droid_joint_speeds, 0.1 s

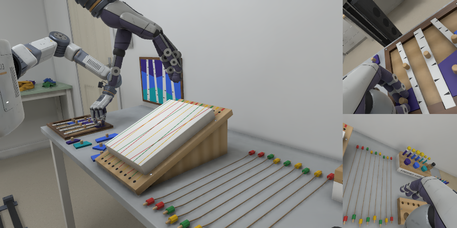R joints -2 115 18 111 102 -62 30, 489 -388 331, 0 0 -100, 100 0 0, 96, tips 15 -12 123, 21 106 124, 4 106 125, -13 107 122, -28 104 102. L joints -56 115 24 100 132 -77 -136, 362 393 29, 2 -2 -100, 82 57 0, 7, tips 15 -34 124, 23 -56 125, 6 -57 125, -10 -41 64, -21 -39 58. Torso joints 618. Base. Camera 423 -898 397, 21 94 -27, 97 -24 -5

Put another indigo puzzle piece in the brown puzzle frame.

[0.01, -0.01, 0.00, 0.00, 0.00, -0.01, 0.00, 0.00, 0.000, 0.000, 0.000, 0.000, 0.000, 0.000, 0.000, 0.000, 0.000, 0.000, 0.000, 0.000, 0.000, 0.000, 0.000, 0.31, -0.08, -0.02, 0.10, -0.01, -0.23, 0.14, 0.72, 0.000, 0.027, 0.000, 0.000, -0.039, 0.000, 0.000, -0.036, 0.001, 0.001, 0.002, 0.011, 0.000, 0.000, 0.000, 0.000, 0.000, 0.000, 0.00]
